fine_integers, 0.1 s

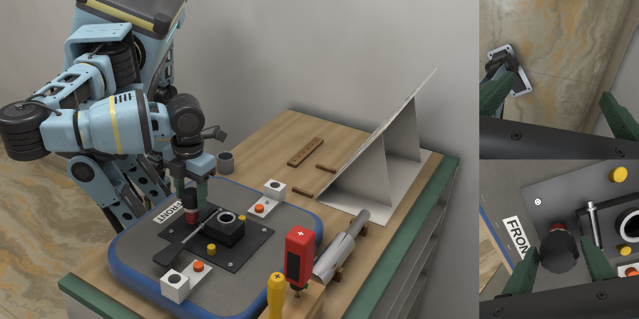R 275 -512 980, 0 0 -100, 83 -55 0, 54. L -24 279 341, -4 9 -100, 50 87 6, 110. Base. Camera 448 -1388 1648, -6 84 -54, 100 7 0
27522,-51236,98004,-27642,-14862,9,5387,-2376,27911,34054,-7908,-29727,-1169,11000,0,0,0

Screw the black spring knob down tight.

27530,-51215,98009,-23303,-21020,5,5386,-2412,27939,34047,-7907,-29720,-1172,11000,-3,1,0
